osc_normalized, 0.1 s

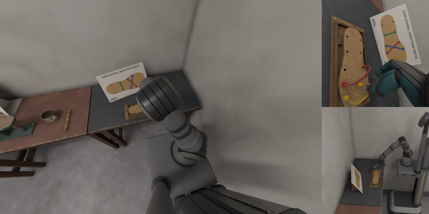R 449 96 101, -2 -37 -93, 85 49 -21, 10, tips 13 23 104, 13 55 105, 6 37 62. Base. Camera 5 143 740, 49 -12 -86, -24 -97 0

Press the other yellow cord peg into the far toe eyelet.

[0.003, -0.015, -0.050, -0.102, -0.034, 0.026, 0.74, 0.000, 0.000, 0.000, 0.000, 0.000, 0.000, 0.000, 0.000, 0.000, 0.000, 0.000, 0.000]
